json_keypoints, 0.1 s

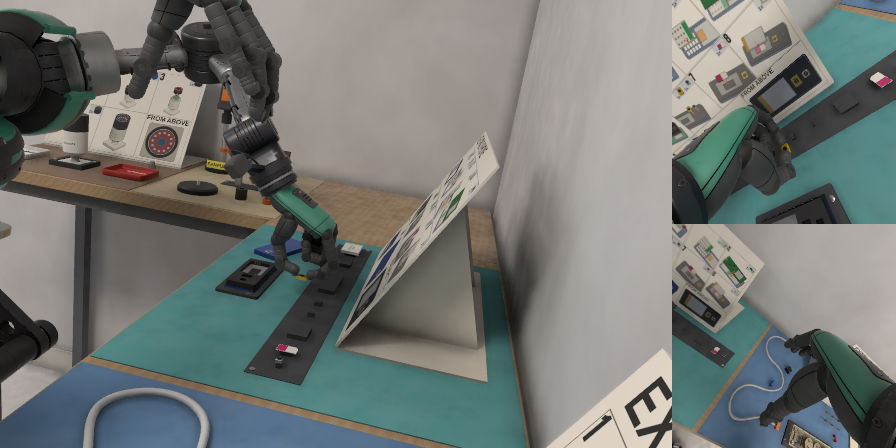R 481 -189 307, 0 0 -100, 100 0 0, 96, tips 15 -12 123, 21 106 124, 4 106 125, -13 107 122, -28 104 102. L 554 108 35, 1 -1 -100, -100 8 -1, 3, tips 18 -33 106, 18 -59 108, 6 -44 68, -10 -40 61, -21 -40 55. Base. Camera 666 -713 359, -9 96 -27, 98 13 14
{"right": {"points": [480.7, -189.2, 426.8, 422.6, -189.1, 306.8, 538.6, -189.1, 306.7], "thumb": [14.9, -12.0, 123.1], "index": [21.1, 105.6, 124.2], "middle": [3.9, 106.3, 125.3], "ring": [-12.5, 106.7, 121.6], "little": [-28.1, 104.4, 102.2]}, "left": {"points": [552.4, 108.6, 155.0, 542.1, 108.8, 34.8, 565.1, 107.1, 35.1], "thumb": [17.9, -33.4, 105.9], "index": [18.1, -59.1, 108.4], "middle": [6.4, -43.8, 68.4], "ring": [-9.7, -40.2, 61.0], "little": [-21.0, -39.6, 55.0]}, "base": [0.0, 0.0, 0.000]}

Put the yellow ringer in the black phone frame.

{"right": {"points": [480.5, -188.8, 427.5, 422.4, -188.8, 307.5, 538.4, -188.8, 307.5]}, "left": {"points": [495.1, 122.0, 159.5, 485.8, 122.1, 39.4, 505.8, 120.6, 39.5], "thumb": [17.6, -35.9, 104.3], "index": [19.2, -55.4, 105.8], "middle": [6.4, -43.7, 66.4], "ring": [-9.7, -40.3, 58.7], "little": [-20.8, -39.7, 53.7]}, "base": [0.1, 0.0, 0.000]}
